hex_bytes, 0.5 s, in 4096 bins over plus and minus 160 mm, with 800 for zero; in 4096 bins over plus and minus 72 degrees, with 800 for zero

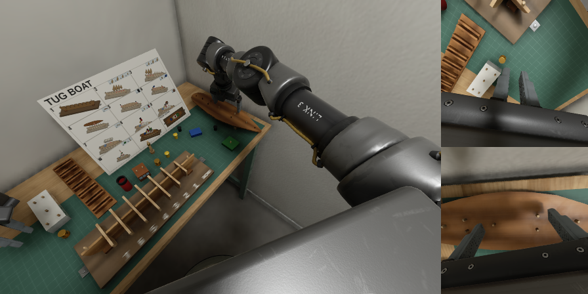R 30 542 661, 12 97 21, 87 0 -50, 110. L -439 436 93, 0 100 0, -19 0 -98, 18. Base. Camera 599, 0 79 61, 100 0 0

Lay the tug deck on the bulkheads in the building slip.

7C8802903800800800000800800800800800800D6A800800800
